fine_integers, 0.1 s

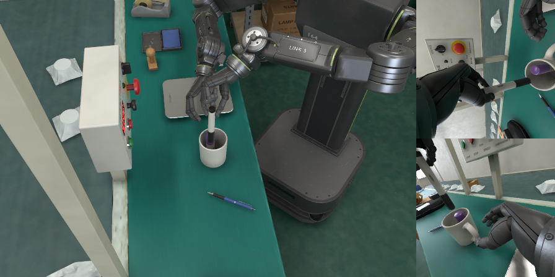R 503 -189 85, 35 74 -57, 90 -43 0, 36, tips 13 15 104, 18 63 106, 3 63 105, -10 64 102, -23 65 92. L 579 -107 230, 63 36 -69, -50 86 0, 5, tips 15 -27 104, 13 -52 105, 6 -38 53, -8 -36 47, -18 -35 43. Camera 1110 297 1025, -47 -37 -81, -61 79 -1
50268,-18924,8543,-20423,-12968,-10621,3566,1278,1509,10427,1780,6337,10553,292,6333,10525,-1049,6357,10239,-2348,6523,9186,57916,-10651,22974,-6145,22648,2595,484,1455,-2733,10389,1344,-5180,10453,558,-3773,5267,-846,-3570,4659,-1828,-3488,4299

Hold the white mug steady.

50823,-17403,7081,-20501,-12919,-10688,3553,1291,1516,10429,1777,6259,10549,295,6339,10522,-1046,6363,10236,-2348,6490,9186,57919,-10648,22975,-6148,22647,2592,0,1552,-3786,10078,1504,-4167,10136,556,-3778,5264,-896,-3516,4695,-1776,-3400,4368
